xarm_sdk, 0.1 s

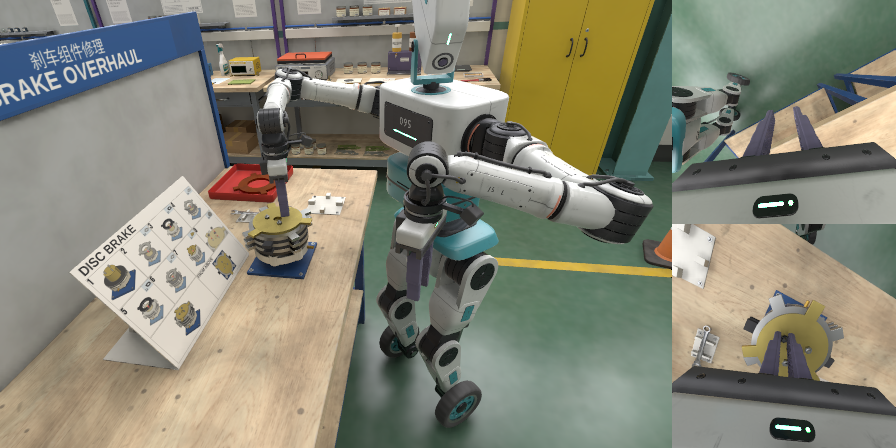R 474 -117 157, 0 0 -100, 35 94 0, 12. L 380 361 189, 0 0 -100, 86 50 0, 36. Base. Camera 767 798 707, -37 -75 -54, -88 47 -6
right.set_servo_cartesian([473.5, -116.7, 157.3, 179.8, -0.2, 159.5])
right.set_gripper_position(82)
left.set_servo_cartesian([379.6, 360.7, 188.7, -180.0, -0.1, 120.2])
left.set_gripper_position(237)
base.move(0.0, 0.0, 0.0)

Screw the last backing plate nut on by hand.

right.set_servo_cartesian([474.4, -117.8, 157.4, 179.6, 0.0, 130.7])
right.set_gripper_position(2)
left.set_servo_cartesian([379.9, 360.5, 188.7, -179.9, -0.1, 120.2])
